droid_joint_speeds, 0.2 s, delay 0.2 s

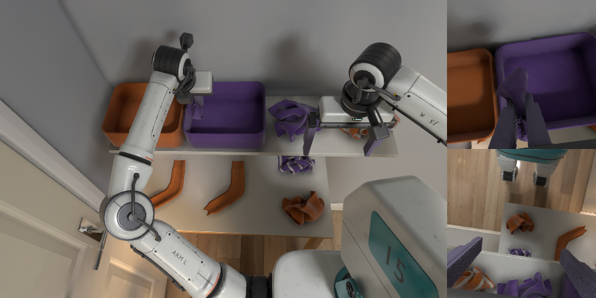R joints 155 -2 -121 61 -20 102 -128, 372 13 1294, 0 0 -100, 0 100 0, 128. L joints -25 139 40 72 -55 84 15, 544 369 1266, 39 0 -92, 0 -100 0, 12. Torso joints 369. Base. Camera -3 202 1923, 51 11 -86, 6 -99 -8

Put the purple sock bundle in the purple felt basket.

[-0.01, -0.01, 0.00, -0.02, 0.00, 0.01, 0.00, 0.00, -0.27, 0.04, -0.04, -0.09, 0.02, -0.21, -0.05, 0.92, -0.002, 0.000, 0.000, 0.00]
